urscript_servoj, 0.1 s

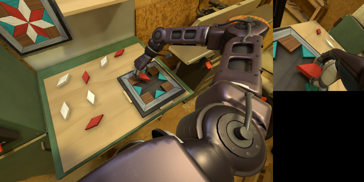R joints 97 71 -115 97 129 -59 -81, 420 -266 69, 1 1 -100, 1 100 1, 33, tips 12 15 104, 21 60 105, 5 60 105, -8 35 47, -18 35 42. Torso joints 558. Base. Head -32 58. Camera 108 -40 525, 45 -28 -85, -53 -85 0
servoj([1.6909, 1.2326, -2.0143, 1.6987, 2.2512, -1.0248, -1.4104])
rq_move(152)
set_thumb([0.012, 0.015, 0.104])
set_index([0.021, 0.060, 0.105])
set_middle([0.005, 0.060, 0.105])
set_ring([-0.008, 0.035, 0.047])
set_little([-0.018, 0.035, 0.042])
set_torso([0.558])
set_base([0.000, 0.000, 0.0000])
set_head([-0.5568, 1.0134])

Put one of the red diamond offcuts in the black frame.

servoj([1.6674, 1.2448, -2.0160, 1.6884, 2.2503, -1.0251, -1.4411])
rq_move(198)
set_thumb([0.014, 0.032, 0.101])
set_index([0.020, 0.051, 0.103])
set_middle([0.005, 0.052, 0.103])
set_base([0.000, 0.000, -0.0003])
